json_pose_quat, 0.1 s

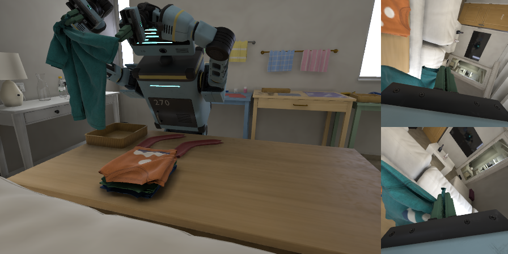R 611 -155 506, 91 2 -42, 37 -50 78, 6. L 600 40 446, 88 0 -48, 48 1 88, 2. Base. Camera 1242 484 354, -92 -30 -27, -31 95 0
{"right": {"position": [0.611, -0.155, 0.506], "rotation": [0.262, 0.729, 0.425, 0.469], "gripper": 0.006}, "left": {"position": [0.600, 0.040, 0.446], "rotation": [0.362, 0.605, 0.610, 0.361], "gripper": 0.002}, "base": [0.000, 0.000, 0.000]}

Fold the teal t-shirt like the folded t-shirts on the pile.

{"right": {"position": [0.611, -0.154, 0.507], "rotation": [0.263, 0.728, 0.425, 0.469], "gripper": 0.005}, "left": {"position": [0.600, 0.041, 0.446]}, "base": [0.000, 0.007, 0.000]}
